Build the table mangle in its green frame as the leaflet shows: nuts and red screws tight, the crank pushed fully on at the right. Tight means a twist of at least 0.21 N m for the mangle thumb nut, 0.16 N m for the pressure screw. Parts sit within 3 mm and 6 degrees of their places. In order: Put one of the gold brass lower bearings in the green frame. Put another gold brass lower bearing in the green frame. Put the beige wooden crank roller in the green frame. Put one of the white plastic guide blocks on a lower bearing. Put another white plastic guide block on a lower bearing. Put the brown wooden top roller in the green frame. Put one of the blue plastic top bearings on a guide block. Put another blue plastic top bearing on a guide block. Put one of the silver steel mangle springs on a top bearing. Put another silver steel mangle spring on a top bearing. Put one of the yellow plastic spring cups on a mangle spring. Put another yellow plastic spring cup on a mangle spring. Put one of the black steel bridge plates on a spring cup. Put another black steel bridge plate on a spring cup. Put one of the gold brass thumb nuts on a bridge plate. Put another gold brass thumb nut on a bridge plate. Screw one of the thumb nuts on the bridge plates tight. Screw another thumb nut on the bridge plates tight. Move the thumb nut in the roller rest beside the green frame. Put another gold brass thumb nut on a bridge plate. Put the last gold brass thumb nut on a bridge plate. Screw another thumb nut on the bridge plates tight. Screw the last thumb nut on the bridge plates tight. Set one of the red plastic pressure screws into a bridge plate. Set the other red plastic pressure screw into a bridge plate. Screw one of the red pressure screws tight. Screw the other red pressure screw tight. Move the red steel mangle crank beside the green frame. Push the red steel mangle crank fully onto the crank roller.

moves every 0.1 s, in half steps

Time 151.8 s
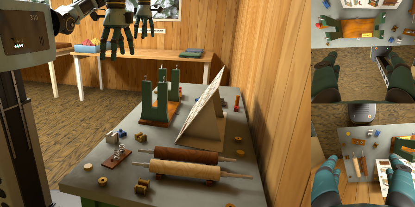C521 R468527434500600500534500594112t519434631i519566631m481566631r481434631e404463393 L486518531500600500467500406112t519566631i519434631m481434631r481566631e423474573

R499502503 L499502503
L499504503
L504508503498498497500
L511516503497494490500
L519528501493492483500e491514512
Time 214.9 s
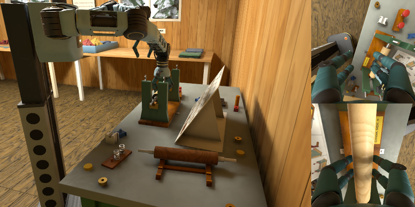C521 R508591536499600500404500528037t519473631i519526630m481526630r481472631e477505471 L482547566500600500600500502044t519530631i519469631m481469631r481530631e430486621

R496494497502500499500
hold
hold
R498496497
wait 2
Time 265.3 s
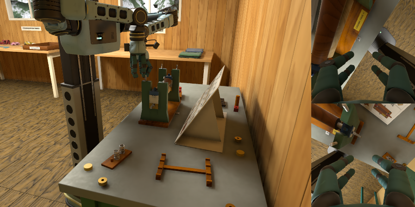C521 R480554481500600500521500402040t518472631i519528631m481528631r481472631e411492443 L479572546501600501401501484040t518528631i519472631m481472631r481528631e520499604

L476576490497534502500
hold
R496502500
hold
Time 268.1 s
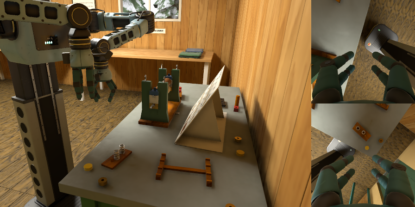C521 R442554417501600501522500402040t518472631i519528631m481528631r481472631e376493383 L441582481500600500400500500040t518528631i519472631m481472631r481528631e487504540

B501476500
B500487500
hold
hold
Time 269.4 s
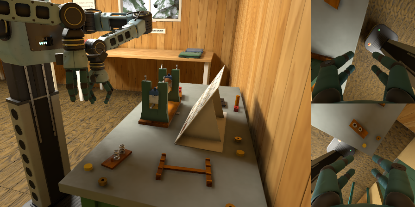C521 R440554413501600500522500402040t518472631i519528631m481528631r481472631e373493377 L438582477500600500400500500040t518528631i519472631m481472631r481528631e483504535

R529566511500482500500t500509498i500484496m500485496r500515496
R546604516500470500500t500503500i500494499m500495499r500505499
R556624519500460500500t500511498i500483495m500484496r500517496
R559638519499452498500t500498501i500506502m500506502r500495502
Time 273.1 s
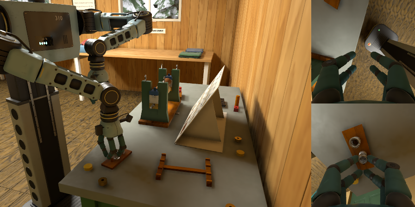C521 R460612419499600500568500427015t518484630i519515630m481509628r481491628e398520393 L439582477500600500400500500032t518524631i519476631m481476631r481524631e483504535

R500444500501512497500r500504499
R503420494501538497500i500486495m500496499
R506406485500564500500
R509404479501586502500
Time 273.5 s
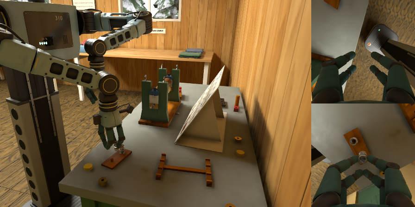C521 R460600418501600500554500416014t518485630i519515631m481506627r481493627e396514390 L438582477500600500400500500033t518525631i519475631m481475631r481524631e483504535

R511408475501596502500 L501502497
R512414473501600502500 L511508482500498500500
R514420472500602500500 L524516461500496500500
R513422470500602500500 L540524436500492500500
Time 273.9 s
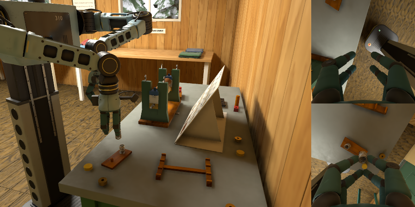C521 R463585414501600501500501400014t518485630i519515631m481506628r481493628e394508387 L440583475500600500400500499033t518525631i519475631m481475631r481524631e483505533

R513424470500602500500 L552530418500488500500
R514422472501602502500e500460500 L560534407499486498500
R514420472501602502500 L562536403497484499500
R515416469501600502500 L562538403497484499500
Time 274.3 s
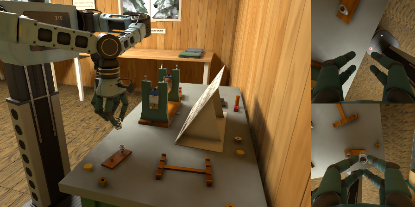C521 R465571408501600501443501418014t518485630i519515631m481506628r481493628e393502386 L450588460500600501400500491033t518525631i519475631m481475631r481524631e481508524

R515414469499598503500 L562540403497484499500
R515418469498586501500 L563542405497484499500
R512428473498570501500 L559546409497486499500
R506454483500544500500 L549548424496488497500
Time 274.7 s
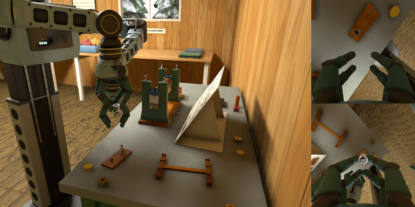C521 R468557403500600500410500457014t518485630i519515631m481506628r481493628e393496387 L461595444499600501402499482033t518525631i519475631m481475631r481524631e476514513

R502476492500522500500 L537548440496490497500
L523552464
L512552484498496497500
L503538496
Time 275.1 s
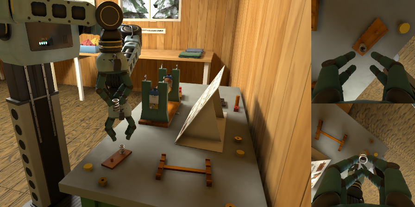C521 R468554402500600501406500466014t518485630i519515631m481506628r481493628e393494387 L466602436499600501402499478033t518525631i519475631m481475631r481524631e471520506

L500520500
hold
hold
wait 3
L499502503
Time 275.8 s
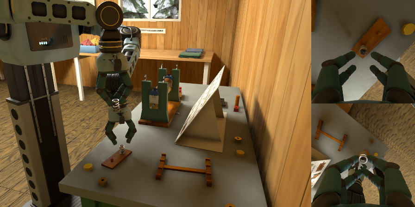C521 R468554402500600500406500466014t518485630i519515631m481506628r481493628e393494387 L466606436500600500403500477033t518525631i519475631m481475631r481524631e471521506

hold
hold
L499514503
L497528504499500503500
L497534504
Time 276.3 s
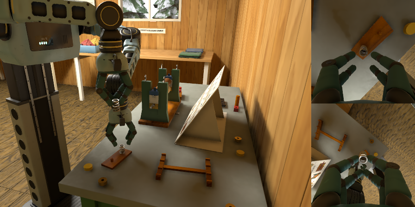C521 R468554402500600500406500466014t518485630i519515631m481506628r481493628e393494387 L466609436499600500403499477033t518525631i519475631m481475631r481524631e470523506

L498532501
hold
L498510501
hold
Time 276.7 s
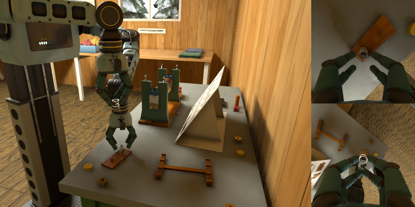C521 R468554402500600500406500466014t518485630i519515631m481506628r481493628e393494387 L466612436499600500403499477033t518525631i519475631m481475631r481524631e469525505

hold
hold
L500502500501500497500t500488500i500512500m500512500r500489500
L499502498
Lt500489500i500511500m500511500r500489500
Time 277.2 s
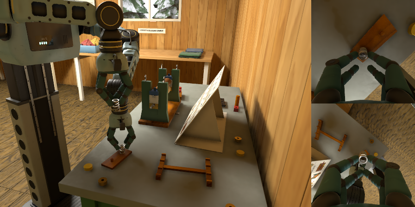C521 R468554402500600500406500466014t518485630i519515631m481506628r481493628e393494387 L466612436500600500403500477017t518516631i519483631m481484631r481517631e469525505

Lt500497499i500505499m500505499r500495499
Lt500495497i500510495m500508496r500492496
Lt500492495i500515493m500511494r500489494
Lt500492496m500510495r500490495
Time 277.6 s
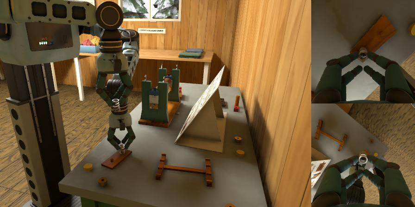C521 R468554402500600500406500466014t518485630i519515631m481506628r481493628e393494387 L466612436500600500403500477015t518516630i519484631m481491628r481509628e469525505

Lt500490497i500515495m500508497r500492497
Li500514495r500495499
Lm500505499
Li500515494
L498496501
L498472501499498498500
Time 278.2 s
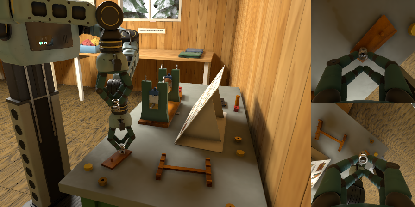C521 R468554402500600500406500466014t518485630i519515631m481506628r481493628e393494387 L466612436500600500403500477014t518515631i519484631m481494628r481507628e469525505

L502442503
L516418516500496500500
Rt500508498i500485494r500504498 L532408532500492500500
L556404554501488502500
